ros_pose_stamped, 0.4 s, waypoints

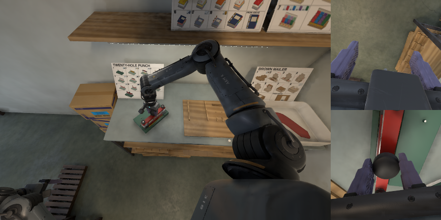R 506 -338 125, 0 0 -100, 99 15 0, 45. L 604 303 151, 0 0 -100, 58 -82 0, 94. Base. Camera 200 -57 807, 30 -44 -85, -82 -57 0
right_pose: {position: {x: 0.5059, y: -0.3383, z: 0.1249}, orientation: {x: 0.652, y: 0.758, z: 0.002, w: 0.000}}
right_gripper: {position: 0.0449}
left_pose: {position: {x: 0.6037, y: 0.3030, z: 0.1511}, orientation: {x: -0.953, y: -0.302, z: -0.001, w: 0.001}}
left_gripper: {position: 0.0940}
base: {forward: 0.0000, left: 0.0000, turn_left: 0.000}

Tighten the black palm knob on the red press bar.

right_pose: {position: {x: 0.5057, y: -0.3381, z: 0.1248}, orientation: {x: 0.926, y: 0.378, z: 0.001, w: 0.001}}
right_gripper: {position: 0.0376}
left_pose: {position: {x: 0.6035, y: 0.3029, z: 0.1510}, orientation: {x: -0.953, y: -0.302, z: -0.001, w: 0.001}}
